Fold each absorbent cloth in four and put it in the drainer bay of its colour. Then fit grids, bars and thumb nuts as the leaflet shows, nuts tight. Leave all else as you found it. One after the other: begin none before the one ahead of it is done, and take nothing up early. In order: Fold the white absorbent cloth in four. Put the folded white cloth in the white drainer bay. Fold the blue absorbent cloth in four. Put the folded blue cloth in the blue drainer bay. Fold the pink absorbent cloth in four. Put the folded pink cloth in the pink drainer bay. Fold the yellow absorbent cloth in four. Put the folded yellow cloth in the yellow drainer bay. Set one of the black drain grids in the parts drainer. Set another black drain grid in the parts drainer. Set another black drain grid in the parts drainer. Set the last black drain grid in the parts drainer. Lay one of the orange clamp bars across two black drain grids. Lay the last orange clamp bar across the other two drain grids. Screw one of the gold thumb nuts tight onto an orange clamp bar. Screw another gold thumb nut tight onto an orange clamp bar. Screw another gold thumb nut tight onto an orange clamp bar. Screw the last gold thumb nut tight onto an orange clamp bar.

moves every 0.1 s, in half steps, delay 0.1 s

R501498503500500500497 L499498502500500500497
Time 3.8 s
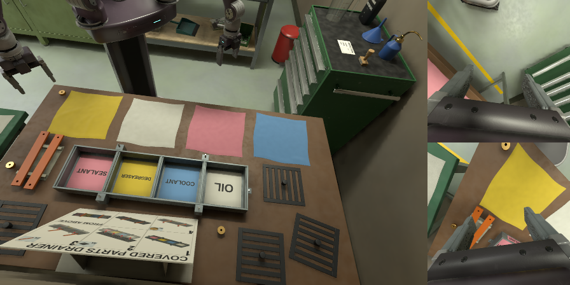C557 R352655403500600501576499565094e368546447 L533672478500600500577500564094e498561508

R514500508500490500500 L494496508500510500500
R537502516500474500496 L487492516500526500494
R554502521500464500500 L480490522500536500500
R560502523500462500497 L477490523500538500497
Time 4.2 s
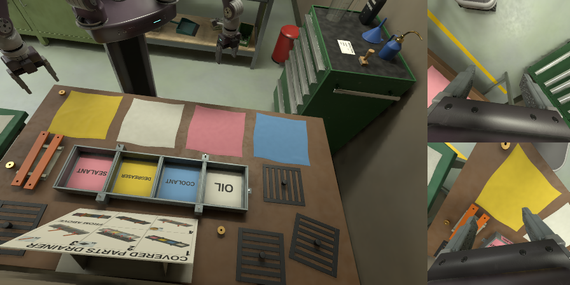C557 R359656405500600501566499575087e371545449 L530670480500600500586500552087e497559509

R560502523498460499500 L477490523500538500500
R558504522499460497496 L477490523500538500496
R557504520501462498500 L478488521500538500500
R559504521500462500497 L478488521499540502497
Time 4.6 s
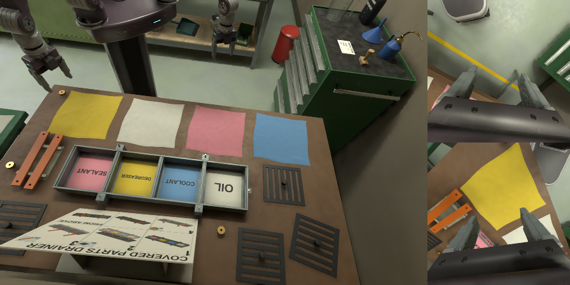C557 R371657409500600501542500591080e377544451 L526668484501600500597499526080e493555512

R558504522500460500500 L478490521501540503500
R560502523501460498497 L479490524502538501497
R560502523501460498500 L477490523500538500500
R558502522499462497496 L477490523500538500496
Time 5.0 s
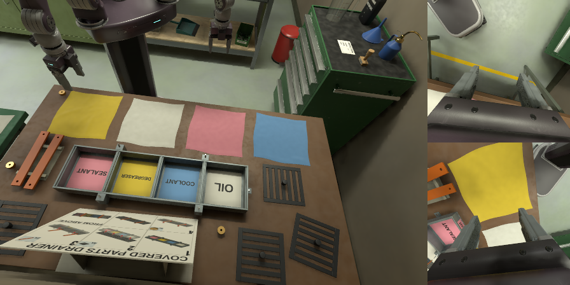C557 R383657414499600501514500599074e383543453 L521667488500600500600500497074e490552515

R558504522501462498500 L477490523500538500500
R559504521501460498497 L478488521500538500497
R559504521501460498500 L478490521500538500500
R558504522499460497496 L477490523502538501496
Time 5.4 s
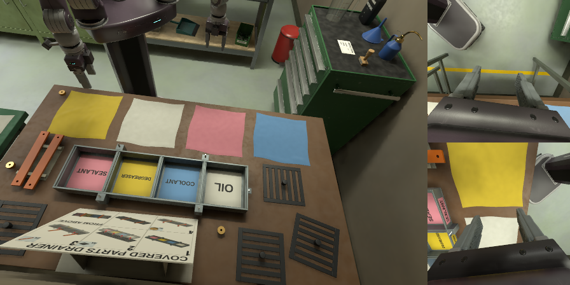C557 R395659418499600501486499599067e388542455 L517665492501600500595499470067e487549518

R560504523499460497500 L477490523501540503500
R558502522501462498497 L478488521499538502497
R560502521500460500500 L477488523500538500500
R560502521501460498496 L475490522500538500496
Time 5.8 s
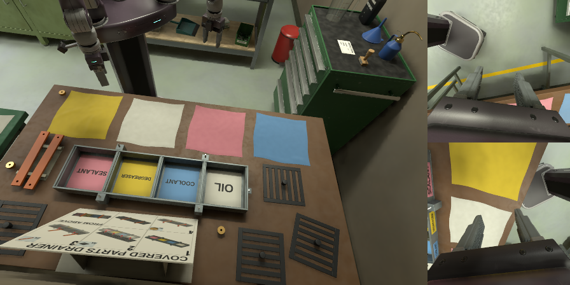C557 R408659422499600500459499591060e394543456 L512662497500600500583500444060e483546522

R559504521499460497500 L476490520500540500500
R559504520499462497500 L478490521500538500500
R543502516501472498500 L481492518500528500500
R519500510501486498500
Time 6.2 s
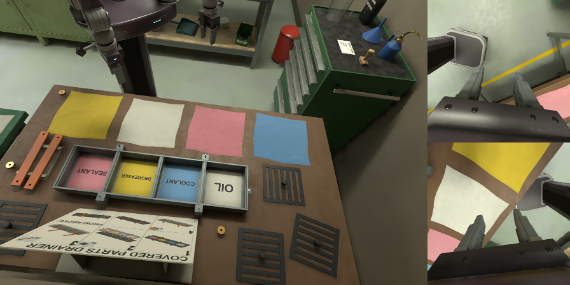C557 R419660426499600500437500578056e400543458 L508661500500600500565500424056e480543525

hold
L500498500502500501500
hold
hold
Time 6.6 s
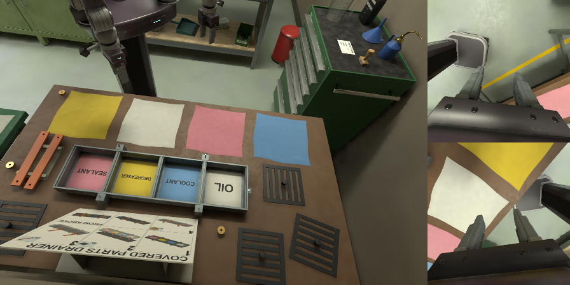C557 R420661426500600500435500576056e400543458 L508661500500600501564500424056e480543525

R499498502
hold
L497498503
R497496501 L496498505
hold
R498498504
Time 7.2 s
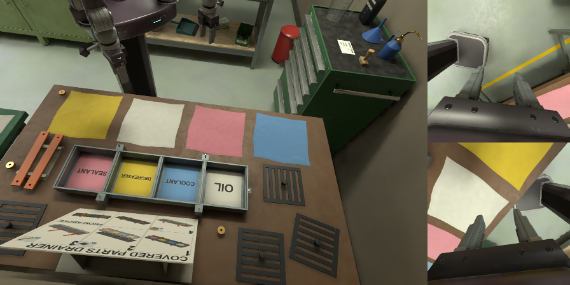C557 R419660426500600500435500576056e400543458 L507660501500600501565500424056e480543525

L499498502
hold
B500500499
B503502493
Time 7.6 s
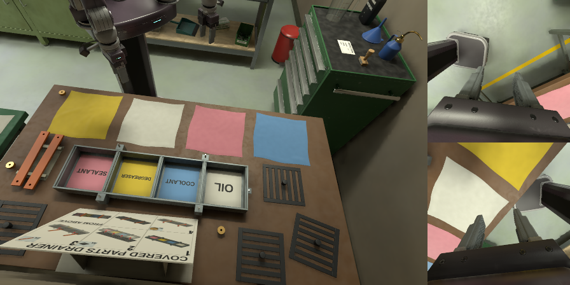C557 R419660427500600500436500576056e400543458 L507660501500600501565500424056e480543525

B509505483
B515508471
B520511460
B525514450
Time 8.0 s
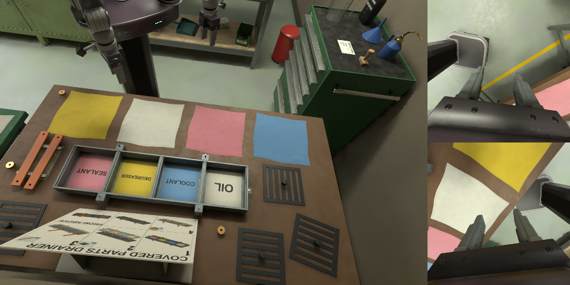C557 R417660424500600500442500581056e400543457 L510660491500600500558500419056e485543517

B530517441
B534518433
B538520426
B540521422
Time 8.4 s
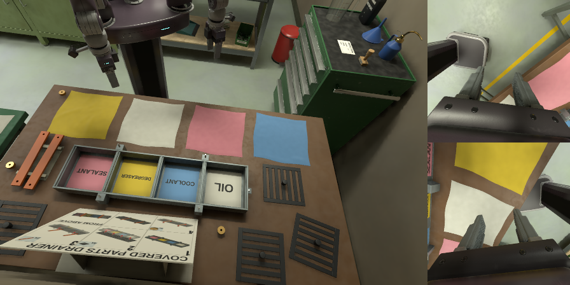C557 R412660418500600500458500591056e401543453 L516660467500600500542500409056e496543497

B542521419
B542521418
B542521419
B539521423
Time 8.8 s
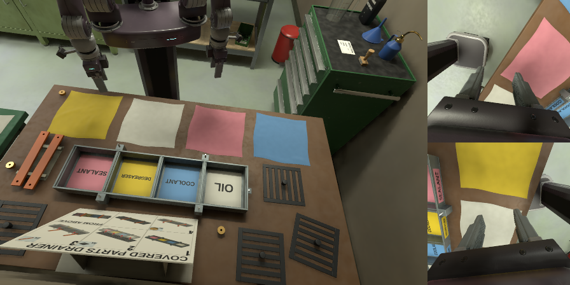C557 R404660412500600500480500598056e401543449 L517661434500600501520501402056e504543469

L496496502498500500500 B538520426
L498498502 B534518433
B531516439
B526514449
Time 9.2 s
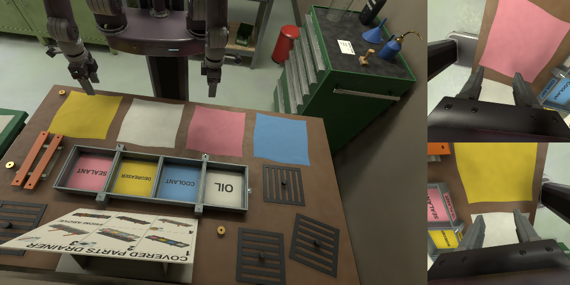C557 R396660408500600500500500600056e401543445 L511661408500600500500500400056e505543444

B520511459
B515508470
B509505482
hold
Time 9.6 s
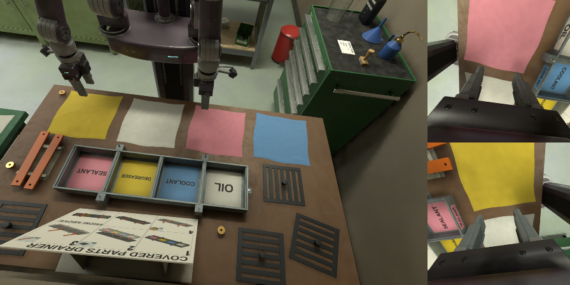C557 R392660407500600500510500600056e400543443 L506660396500600500490500400056e504543433

hold
hold
hold
hold
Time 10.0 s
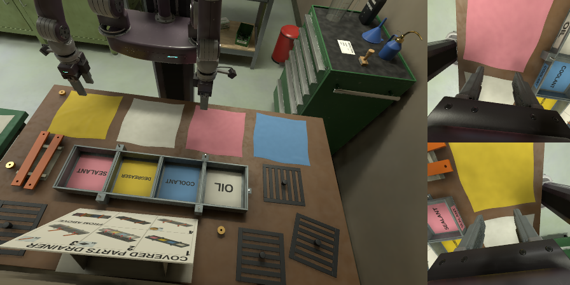C557 R391660408500600500510500600056e400543443 L506660396500600500490500400056e504543433

hold
hold
hold
hold
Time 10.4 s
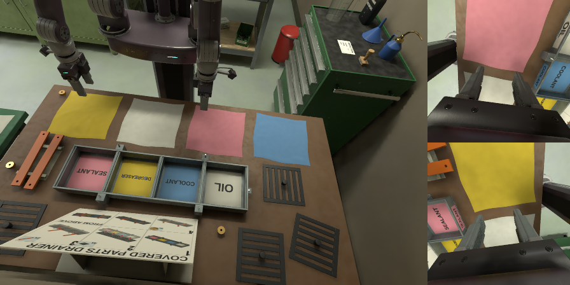C557 R391660407500600500510500600056e400543443 L506660396500600500490500400056e504543433

E511502
E534505
E558508
E567509
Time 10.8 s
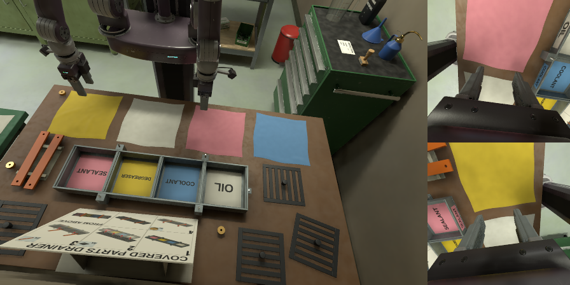C557 R391660407500600500510500600056e400543443 L506660396500600500490500400056e504543433

E554507
hold
hold
hold
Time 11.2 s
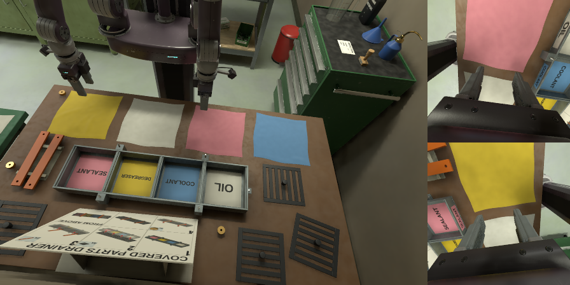C557 R391660407500600500510500600056e400543443 L506660396500600500490500400056e504543433

hold
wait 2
R526518499 L475518507
R550538499500500500503 L447536512500500500503
R560546498 L437544511
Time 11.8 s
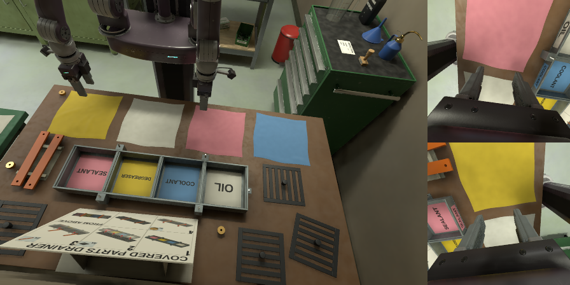C557 R395663407500600500510500600056e402545440 L502663397500600500490500400056e501545430

R560544496500500500494 L437544511500500500497
R556542496 L441542510
R552542499498500498500 L445542512
R548542501 L451540511
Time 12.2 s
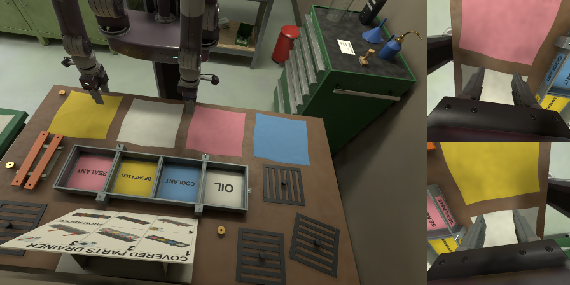C557 R406672406499600501510499600053e408551432 L490672398501600500490500400053e493551424

R544540499 L455540509
R540538498 L461538508
R536538500500500498503 L465538508498500502503
R532536499 L470536505
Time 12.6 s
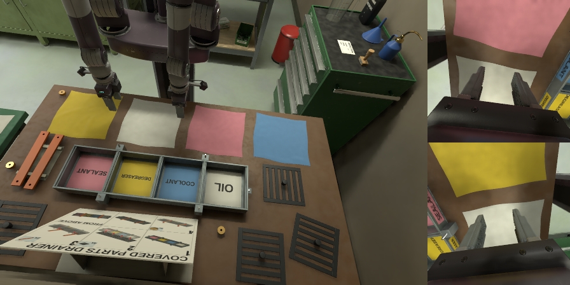C557 R415681406499600500510500600053e414558426 L481681400501600500490500400053e486557419

R528536499498500498494 L472536505500500502495
R526534499 L474534505
R524534499 L476534504
R522532500 L479532506
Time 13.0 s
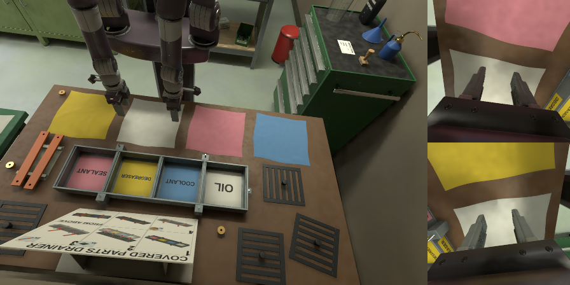C557 R421689406500600500510500599050e418564421 L475689400500600501491501400050e480564415

R522532500 L480532504
R518530500 L484530504
R516530500 L486528503
R512528501500500500500 L490528503498500500503
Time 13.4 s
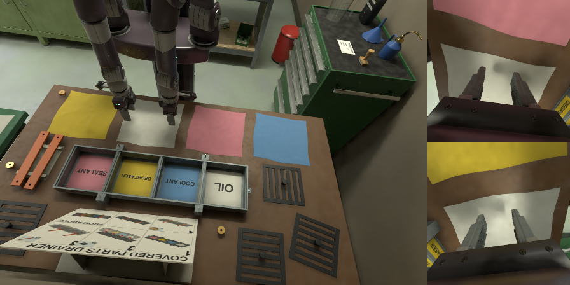C557 R425696405500600500510500600050e422570418 L471696401500600501491501400050e476570412

R508526501 L494526503
R504516502 L496514502
L498504502500500500496
hold
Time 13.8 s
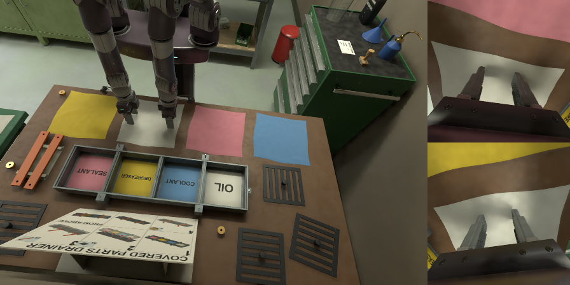C557 R426701405500600500510500600050e423574416 L470700401500600500491500400053e474573411

Re500500498 Le505502510
hold
hold
hold
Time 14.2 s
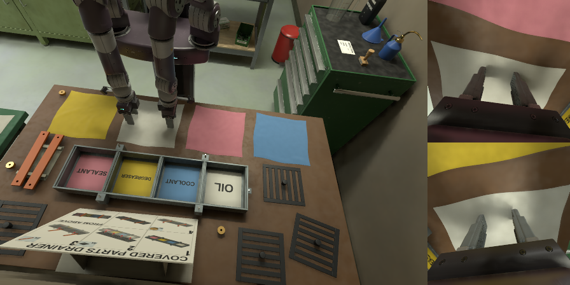C557 R426701405500600500510500600050e423574416 L470700401500600500491500400049e475574412

hold
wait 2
R500504504 L500506502
R501512506 L500512502
R501514506 L500514502
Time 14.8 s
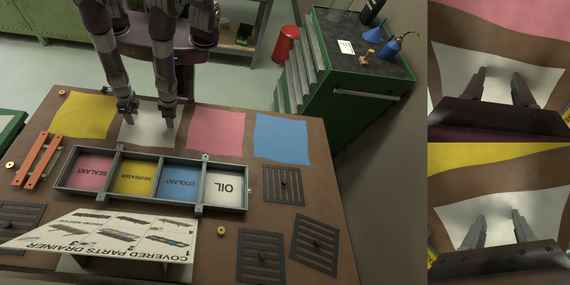C557 R426701405500600500510500600050e423575415 L470701401500600500491500400049e475575412

R500512504 L500512502
R500508502 L500508502
R500508502500500500497 L500506502
R500510502500500500496 L500508502
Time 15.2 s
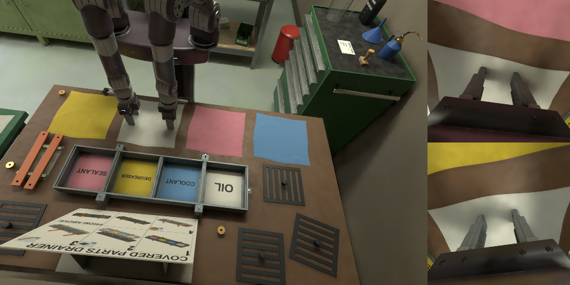C557 R426703406500600500510500600050e424576414 L470704401500600500491500400049e474576411

R500512502498500500509 L500510502
Re500512498 Le508514519
hold
L500510502
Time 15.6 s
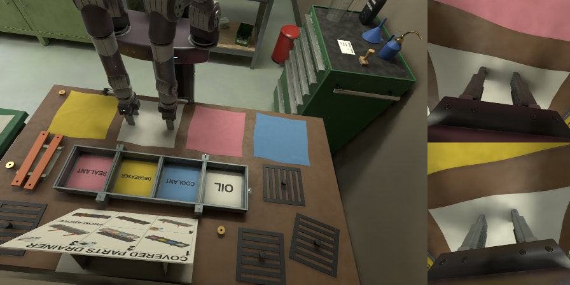C557 R426703406500600500510500600048e424576414 L470704401500600500491500400049e476577413

hold
hold
hold
R500508502 L500506502
R500504502500500500494 L500504502500500500493
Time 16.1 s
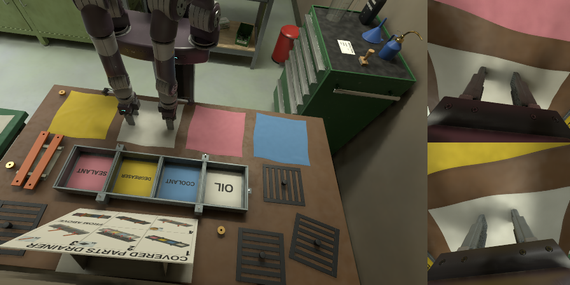C557 R426703406500600500510500600048e424576415 L470704401500600500491500400049e476577413

hold
R500504502498500500500
Re503502488
R500504502500500500495 L500504502500500500495
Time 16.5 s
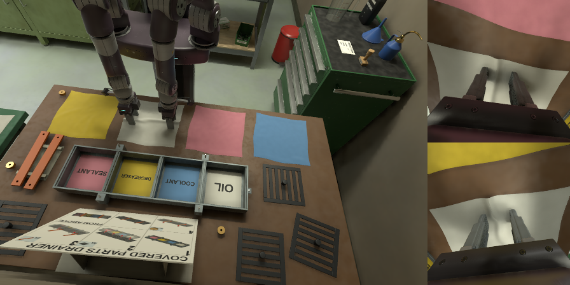C557 R426703406500600500510500600042e424576415 L470703401500600500491500400042e476577414

hold
hold
R500504500498500500494 L500504502500500500494
Re503502488
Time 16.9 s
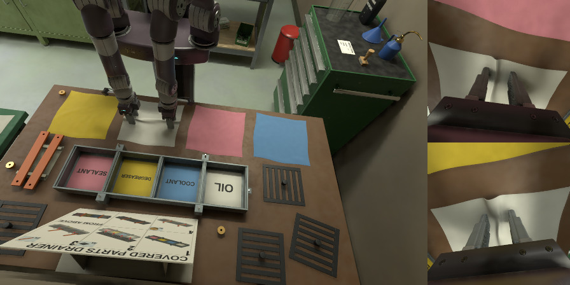C557 R426703406500600500510500600032e424576415 L470703401500600500491500400032e476577414

Re503502488
R498504502500500500494 L500504502500502500494
hold
L500504502500500500500
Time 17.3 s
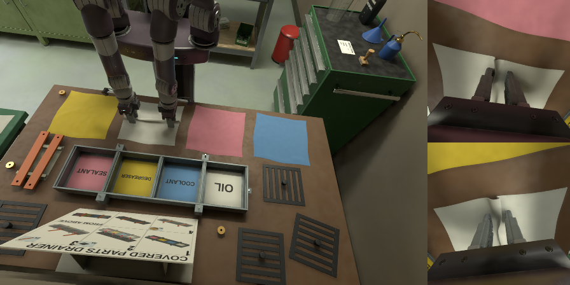C557 R426703406500600500510500600026e424576415 L470703401500600500490500401026e476577414

hold
R500504502500500500495 L500504502500500500494
hold
hold
